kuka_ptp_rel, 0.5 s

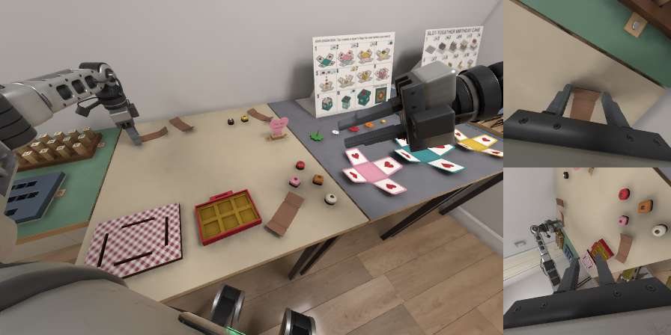R joints 97 56 -86 111 -47 54 -135, 410 -67 1008, 0 82 -57, 0 -57 -82, 30. L joints 85 62 -89 45 -89 86 -57, 474 580 816, 0 0 -100, 64 77 0, 56. Torso joints 307. Base. Head 17 46. Camera 117 24 1181, 66 21 -72, 30 -95 0

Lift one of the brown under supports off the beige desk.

L: PTP_REL {A1 0.04, A2 -0.01, A3 0.01, A4 -0.01, A5 0.00, A6 0.07, A7 0.00}
L: GRIP(41.5)
